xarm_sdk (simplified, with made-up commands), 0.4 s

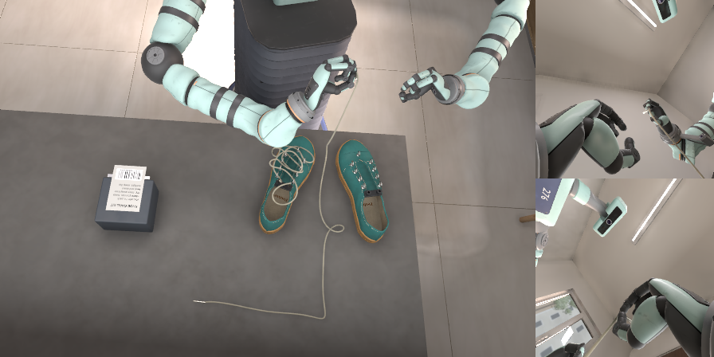R 465 -24 341, 4 100 6, -34 -4 94, 0, tips 15 32 90, 16 43 92, 6 37 55. L 497 76 282, 12 -97 -22, -4 22 -97, 7, tips 15 -25 90, 15 -54 92, 5 -36 62. Base. Camera 917 -356 1014, -36 14 -92, 23 97 6
right.set_servo_cartesian([465.5, -24.0, 341.2, 86.5, 19.8, 176.8])
right.set_gripper_position(0)
right.move_thumb(14.8, 31.7, 90.4)
right.move_index(16.3, 42.8, 91.6)
right.move_middle(5.6, 36.9, 55.4)
left.set_servo_cartesian([496.6, 75.6, 282.4, -102.9, -0.8, -172.7])
left.set_gripper_position(74)
left.move_thumb(14.8, -25.2, 90.0)
left.move_index(14.6, -53.5, 91.8)
left.move_middle(5.3, -36.1, 61.9)
base.move(0.0, 0.0, 0.0)

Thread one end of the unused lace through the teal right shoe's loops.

right.set_servo_cartesian([422.3, -10.7, 281.9, 95.6, 26.9, 192.8])
right.move_thumb(14.7, 34.8, 88.8)
right.move_index(16.6, 39.7, 89.9)
right.move_middle(5.6, 36.8, 55.9)
left.set_servo_cartesian([467.5, 59.3, 286.2, -98.8, 9.2, -184.7])
left.set_gripper_position(73)
left.move_index(14.4, -53.4, 91.6)
left.move_middle(5.2, -36.2, 61.4)
base.move(0.0, -0.1, 0.0)
